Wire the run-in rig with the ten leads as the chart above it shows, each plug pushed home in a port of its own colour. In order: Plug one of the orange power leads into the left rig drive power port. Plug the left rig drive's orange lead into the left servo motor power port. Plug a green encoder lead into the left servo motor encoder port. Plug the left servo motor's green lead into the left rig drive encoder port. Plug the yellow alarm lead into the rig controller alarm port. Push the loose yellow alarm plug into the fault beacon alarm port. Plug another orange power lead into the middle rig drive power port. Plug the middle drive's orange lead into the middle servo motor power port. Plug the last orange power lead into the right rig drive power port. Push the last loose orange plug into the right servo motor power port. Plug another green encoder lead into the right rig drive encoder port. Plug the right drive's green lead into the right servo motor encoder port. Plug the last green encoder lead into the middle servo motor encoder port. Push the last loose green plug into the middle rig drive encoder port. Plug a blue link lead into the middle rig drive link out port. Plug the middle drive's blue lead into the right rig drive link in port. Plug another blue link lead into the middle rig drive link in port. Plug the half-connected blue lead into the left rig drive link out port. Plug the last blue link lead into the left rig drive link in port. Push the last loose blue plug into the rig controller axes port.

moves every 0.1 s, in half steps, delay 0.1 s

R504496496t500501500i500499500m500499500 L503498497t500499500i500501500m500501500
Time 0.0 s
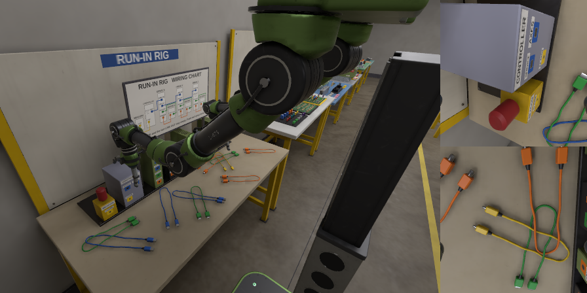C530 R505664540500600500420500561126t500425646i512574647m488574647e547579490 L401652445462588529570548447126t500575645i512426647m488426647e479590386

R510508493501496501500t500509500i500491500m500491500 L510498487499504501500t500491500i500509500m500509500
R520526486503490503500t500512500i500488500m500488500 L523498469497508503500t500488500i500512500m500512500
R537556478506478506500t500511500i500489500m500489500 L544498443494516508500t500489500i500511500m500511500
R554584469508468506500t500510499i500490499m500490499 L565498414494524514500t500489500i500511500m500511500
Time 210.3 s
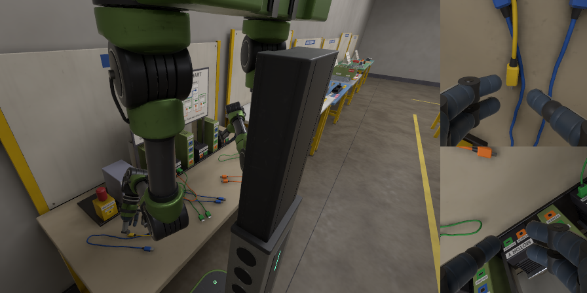C530 R515651523462591518415474454023t500479646i512520647m488519646e539614422 L413696405487599502494501400023t500521646i512481647m488481647e467615353

hold
hold
hold
L498516501504502499500
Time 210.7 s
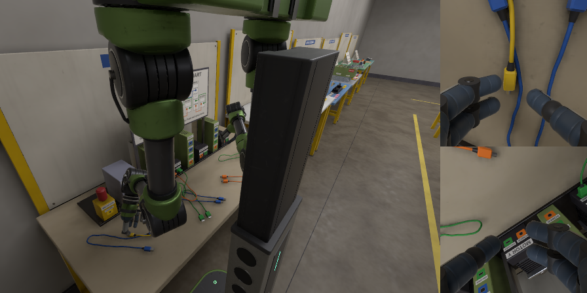C530 R516650522462591518415474454023t500479646i512520647m488519646e539614422 L413696404487599501494500400023t500521646i512481647m488481647e467615353

L496530501509502498500
L497542500512502499500
L497544500510500500500
L499540498507500500500
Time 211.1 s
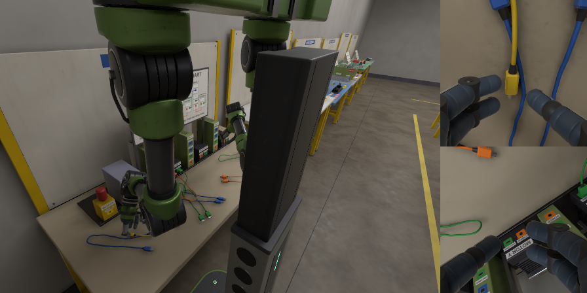C530 R516650523462591518415474454023t500479646i512520647m488519646e539614422 L412701405488599505493504400023t500521646i512481647m488481647e467615353

L499536498t500495500i500504500m500504500
L502526499t500494500i500505500m500505500
L502516499t500494500i500505500m500505500
Lt500494500i500505500m500505500
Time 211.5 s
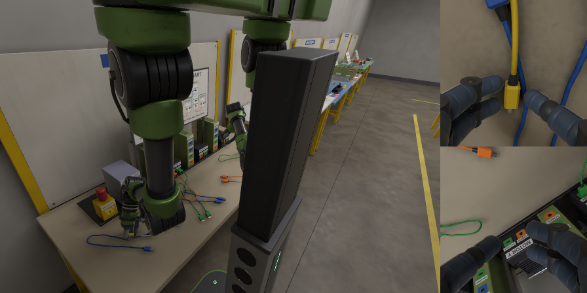C530 R516650523462591518415474454023t500479646i512520647m488519646e539614422 L412706405488599507493506400015t500516646i512484647m488484647e466615355

Lt500494500i500505500m500505500
Lt500499500i500501500m500501500
Lt500492497i500507498m500507498
Lt500485493i500512495m500512495
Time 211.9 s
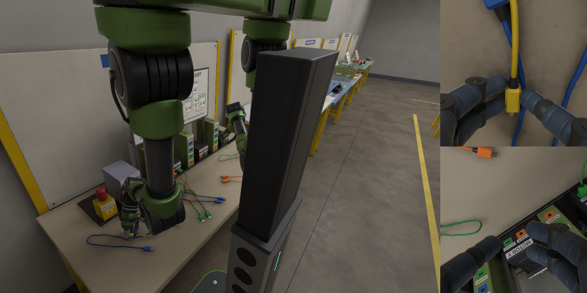C530 R516650523462591518415474454023t500479646i512520647m488519646e539614422 L412706405488599507493506400011t500514646i512485647m488486647e466615355

Lt500481491i500516494m500516494
L502498499
L500482500i500515494m500514494
L498464501
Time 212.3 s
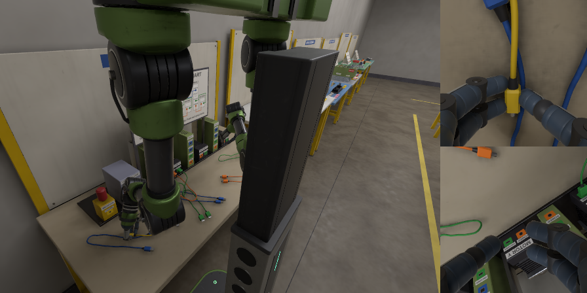C530 R516650523462591518415474454023t500479646i512520647m488519646e539614422 L412707405488599507493506400008t500512645i512487647m488488647e466615354

L494448505500502500500t500487495i500511496m500510496
L489442508498508501500
L479440515498528504500
L469442523496550508500
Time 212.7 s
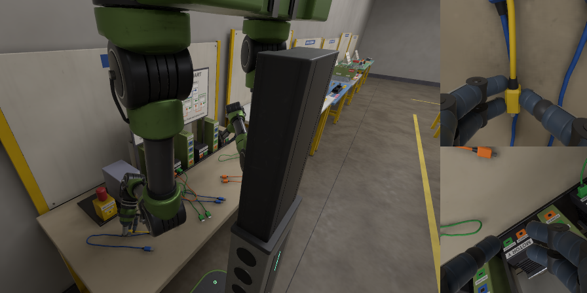C530 R516650523462591518415474454023t500479646i512520647m488519646e539614422 L411699406488599507491506401008t500513645i512487647m488488647e467615353

L452456536494572509500
L437476546492584513500
L424502556492578513500
L421524558493564510500t500485493i500512495m500511495
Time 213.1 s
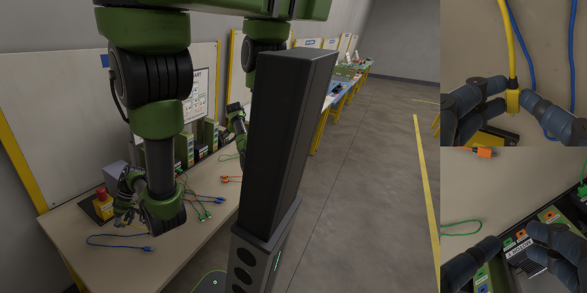C530 R516650523462591518415474454023t500479646i512520647m488519646e539614422 L403693412486599509456502410008t500513645i512486647m488488647e466615355

L426526554496540508500t500484493i500514495m500513495
L437520546498522504500t500482492i500515494m500514494
L460510530
hold
